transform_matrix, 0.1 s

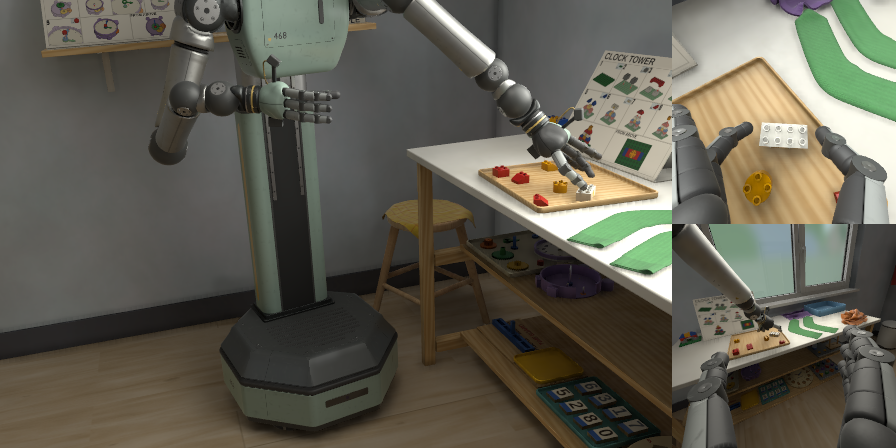R 490 -96 1020, 54 84 -7, 84 -54 -2, 126, tips 0 -75 145, 23 74 147, 0 74 147, -23 74 147. L 719 414 811, 56 41 -72, 57 -82 -2, 73, tips 0 46 145, 23 -101 130, 0 -44 146, -23 -103 129. Base. Camera 1791 -694 1253, -86 39 -34, 44 90 -7
right matrix: 0.059 0.839 0.541 0.490 0.046 -0.544 0.838 -0.096 0.997 -0.024 -0.071 1.020; gripper: 0.126; thumb: 0.000 -0.075 0.145; index: 0.023 0.074 0.147; middle: 0.000 0.074 0.147; ring: -0.023 0.074 0.147
left matrix: 0.596 0.571 0.565 0.719 0.400 -0.821 0.407 0.414 0.696 -0.016 -0.718 0.811; gripper: 0.073; thumb: 0.000 0.046 0.145; index: 0.023 -0.101 0.130; middle: 0.000 -0.044 0.146; ring: -0.023 -0.103 0.129
base: 0.000 0.000 0.000

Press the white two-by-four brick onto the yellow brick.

right matrix: 0.058 0.839 0.541 0.490 0.047 -0.544 0.838 -0.096 0.997 -0.023 -0.071 1.020
left matrix: 0.594 0.573 0.564 0.718 0.402 -0.819 0.409 0.414 0.697 -0.016 -0.717 0.792; gripper: 0.065; thumb: 0.000 0.044 0.145; index: 0.023 -0.103 0.129; middle: 0.000 -0.039 0.146
